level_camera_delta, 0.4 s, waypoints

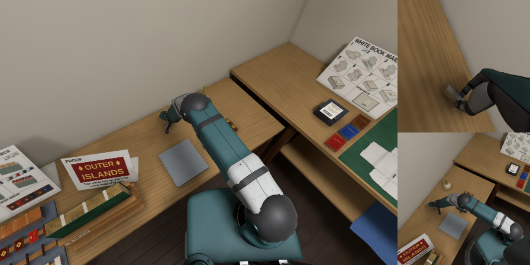R -184 899 641, 17 96 22, -78 0 62, 0, tips 15 35 124, 17 56 125, 6 44 70. Base. Head -2 58. Camera 923, 0 85 53, 100 0 0

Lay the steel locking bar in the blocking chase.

R500500500500500500502t500498500i500502500m500500501 B500500500
